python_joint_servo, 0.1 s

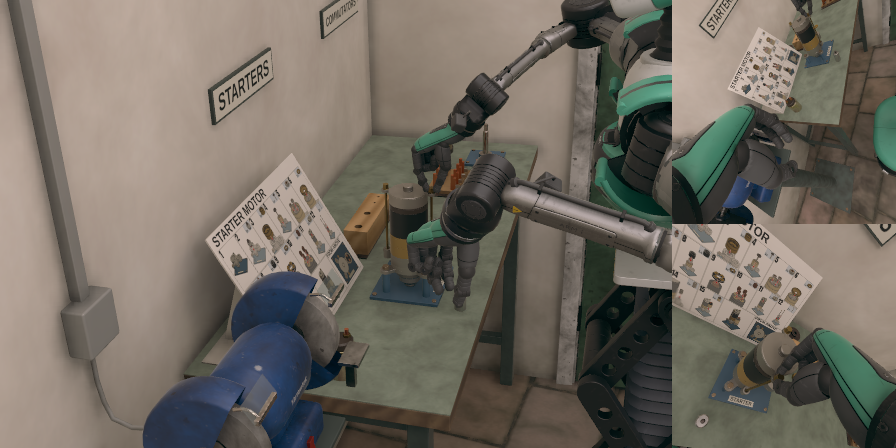R joints 100 65 -111 132 46 -71 87, 423 -195 242, 1 1 -100, 99 -16 1, 0, tips 14 36 124, 16 56 126, 6 45 63, -10 43 55, -22 41 51. L joints 102 120 -90 130 116 -72 -41, 273 371 343, 0 -1 -100, -64 77 -1, 24, tips 15 -27 124, 23 -67 125, 6 -66 125, -10 -41 66, -21 -39 60. Torso joints 393. Base. Camera 74 1404 956, 29 -85 -44, -95 -30 -5
right.servo_j([1.738, 1.143, -1.945, 2.297, 0.794, -1.235, 1.512])
right.gripper.move(0.000)
right.move_thumb(0.014, 0.036, 0.124)
right.move_index(0.016, 0.056, 0.126)
right.move_middle(0.006, 0.045, 0.063)
right.move_ring(-0.010, 0.043, 0.055)
right.move_little(-0.022, 0.041, 0.051)
left.servo_j([1.778, 2.099, -1.572, 2.272, 2.025, -1.259, -0.722])
left.gripper.move(0.024)
left.move_thumb(0.015, -0.027, 0.124)
left.move_index(0.023, -0.067, 0.125)
left.move_middle(0.006, -0.066, 0.125)
left.move_ring(-0.010, -0.041, 0.066)
left.move_little(-0.021, -0.039, 0.060)
torso.move(0.393)
base.move(0.000, 0.000, 0.000)

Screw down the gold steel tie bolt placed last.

right.servo_j([1.720, 0.997, -1.919, 2.247, 0.847, -1.498, 1.861])
right.move_thumb(0.018, 0.051, 0.119)
right.move_index(0.018, 0.043, 0.120)
right.move_middle(0.006, 0.044, 0.064)
right.move_ring(-0.010, 0.044, 0.055)
right.move_little(-0.021, 0.041, 0.051)
left.gripper.move(0.025)
left.move_middle(0.006, -0.067, 0.125)
